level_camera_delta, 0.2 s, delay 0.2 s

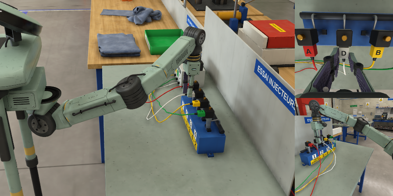R 188 711 1373, -2 100 -1, 14 0 -99, 23. Base. Camera 889, 1 48 88, 100 -1 0

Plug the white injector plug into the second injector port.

R509500501501501497491 B500500500
